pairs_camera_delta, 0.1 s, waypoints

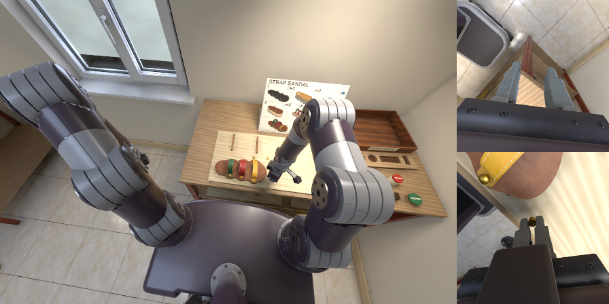R 216 126 825, 2 51 86, 58 -70 41, 11. L -355 90 733, -1 50 86, -42 -78 45, 38. Base. Camera 842, 0 -51 -86

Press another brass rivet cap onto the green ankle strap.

R: position x=-68 y=-60 z=-19 rotation rx=-0.3 ry=-19.1 rz=-31.3 grip=-11 | L: position x=+0 y=+0 z=+1 rotation rx=+0.2 ry=-0.1 rz=+0.0 | base forward=+0 left=+1 turn_left=+0.0
